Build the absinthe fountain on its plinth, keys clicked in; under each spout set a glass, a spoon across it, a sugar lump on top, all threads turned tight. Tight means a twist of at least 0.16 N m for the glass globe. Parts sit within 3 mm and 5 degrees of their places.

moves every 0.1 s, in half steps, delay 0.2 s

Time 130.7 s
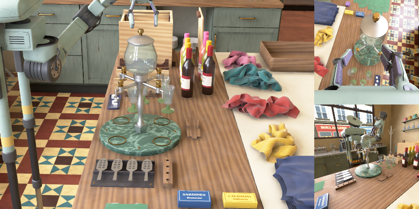C525 R489616679512578438402499480078e420632744

R534592556498480500500
R535596550500482500500e467554515
R536598546498482498500e472556512
R534596541498484498500
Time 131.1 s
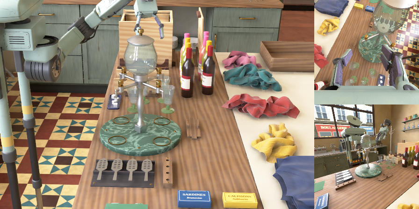C525 R496635692522576438406499467078e413645748

R535598539496484497500
R533600539496486497500
R531600537494488497500
R527592534493490495500
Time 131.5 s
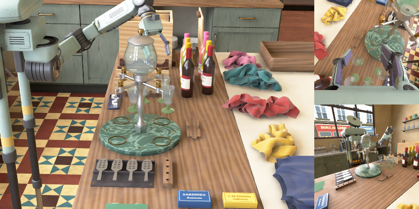C525 R504656700530574439410500456078e409659749

R524584532491492495500
R517562523493496495500
R510540512495500495500
R505518505496500497500
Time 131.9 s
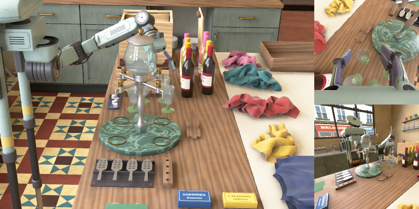C525 R509674707536569437413499450078e406673748

hold
hold
hold
hold
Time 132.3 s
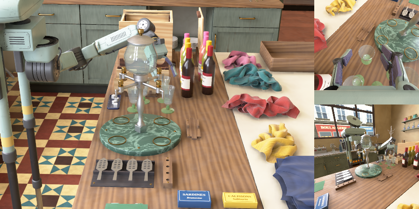C525 R510678708537567435413500451078e406675747

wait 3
R503512494
R506524489
R509542481
R511552477
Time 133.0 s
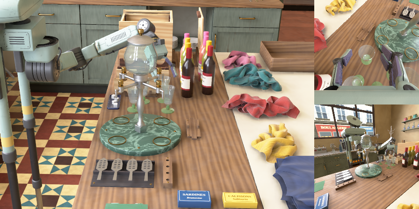C525 R511680707537567435413500450078e406676747

R511546477
R508532485
R505516493
hold
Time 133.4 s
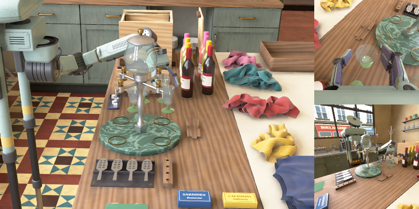C525 R513689703537567435413500451078e407681746

R500502500
R498500500500500500475
hold
R500500500
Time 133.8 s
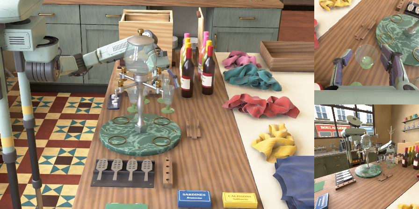C525 R513690703537567435413500451076e407682745

hold
hold
hold
hold
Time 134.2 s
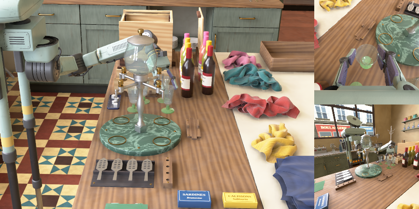C525 R513690703537567435413500450057e407682745

hold
R500488500
R499474496
R493454479
R484442457500502498500
R477444434500504500500
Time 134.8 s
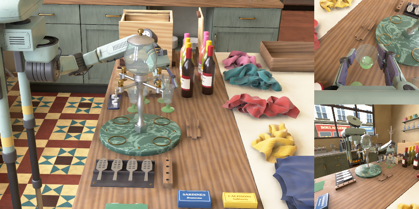C525 R513686702537567435413499450057e407679746

R474456417500504500500
R473478405500502500500
R476500401500500500500
R487518411498498500500
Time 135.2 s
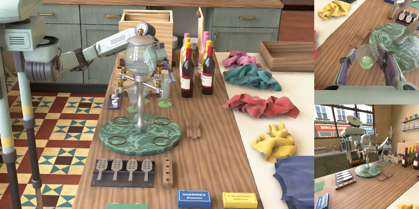C525 R508676687536567435412500452057e408675747

R497526421498496500500
R504524444
R507518467
R504510486
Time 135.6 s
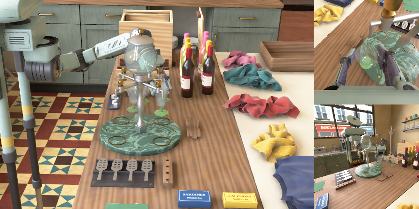C525 R506680669537567436413500450057e411677746

hold
hold
hold
hold
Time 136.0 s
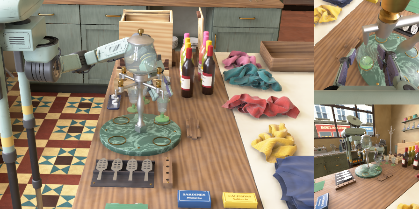C525 R507682667537567436413500450057e412678746

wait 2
R502504502498500502500
R502510502
R502516500
R500514500
R500508500
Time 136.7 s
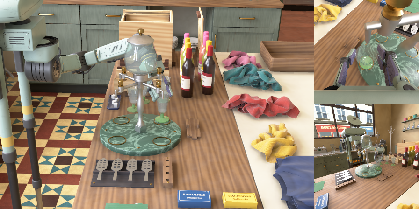C525 R507683667536567435413499450057e412679745

hold
hold
R500500500500500502517
hold
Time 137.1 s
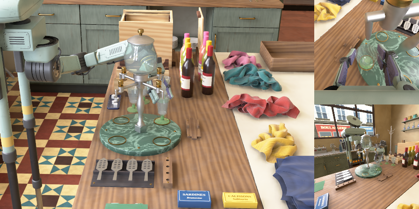C525 R507685667536567435413499450057e411680745

hold
hold
hold
hold
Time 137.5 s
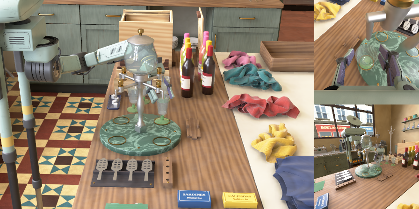C525 R507685667536567435413498450074e411680745

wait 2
R495492509
R487478522
R476460543498498498500
R467446560496494497500
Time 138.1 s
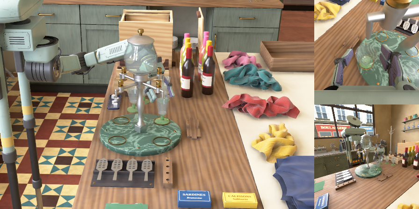C525 R506683669536567435413498450074e410679746

R458442577494486497500
R453448586495478495504
R452456590498470498500
R458466591504464503500
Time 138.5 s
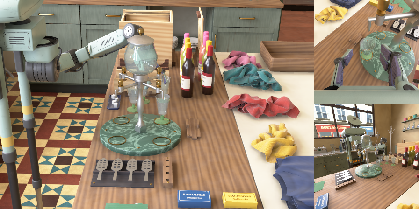C525 R498672684544564437419499442074e396678748

R462482593507462507500
R461496601507462507500
R461514603505468507500
R463526604503472505500
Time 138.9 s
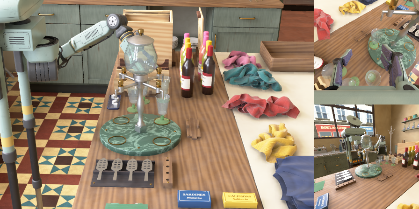C525 R489667704557567453437499422078e379674748

R466538596502480500500
R469544588500486498500
R479536560498494498500
R489528535500500498500
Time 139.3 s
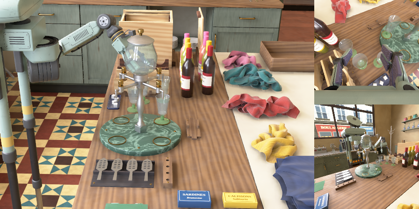C525 R481674724564568463450500414078e366680743

R498514512
hold
hold
hold
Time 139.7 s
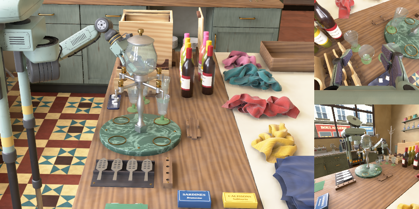C525 R480678729564567463450500414078e364683741

R500500500
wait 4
R505510497
R511524494498502500500
R520540489
R524552485
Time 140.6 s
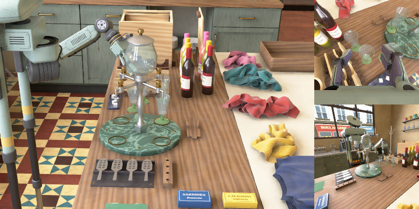C525 R481679729564567463450500414078e364685741

R522546487
R515532492
R507516495
R502506498
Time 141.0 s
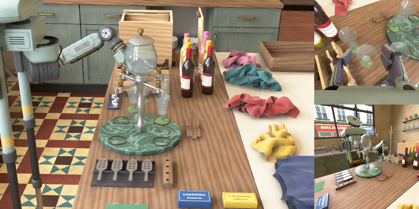C525 R485688726564567462449499414078e367690740

hold
R500500500500500500474
hold
hold
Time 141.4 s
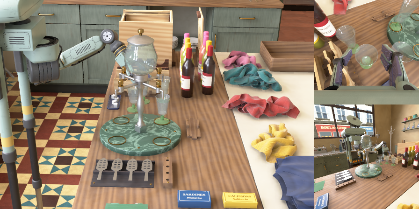C525 R486690726564567462449500414078e367690740

hold
hold
hold
hold
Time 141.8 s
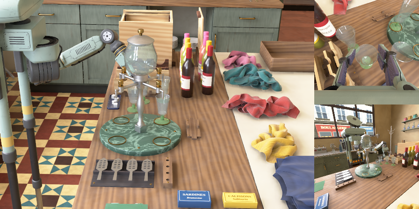C525 R486690726564567462449500414057e367690740

hold
R500486500
R498470502
R490444503502504500500
